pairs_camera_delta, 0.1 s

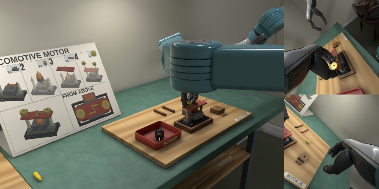R 353 -87 1073, -1 93 36, -69 -27 68, 42, tips 15 18 124, 24 76 126, 7 75 125. L 154 22 931, -2 93 36, -57 28 -77, 32, tips 15 -23 124, 24 -70 125, 6 -70 125. Base. Camera 472, 1 -93 -36

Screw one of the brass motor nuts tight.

R: position x=+0 y=+0 z=+0 grip=-1 thumb thumb_x=+0 thumb_y=+0 thumb_z=+0 index index_x=+0 index_y=+0 index_z=+0 middle middle_x=+0 middle_y=+0 middle_z=+0 | L: position x=+1 y=+0 z=+0 rotation rx=+0.7 ry=-18.7 rz=-7.2 grip=+1 thumb thumb_x=+0 thumb_y=+0 thumb_z=+1 index index_x=+0 index_y=-1 index_z=+0 middle middle_x=+0 middle_y=+0 middle_z=+0 | base forward=+0 left=+0 turn_left=+0.0
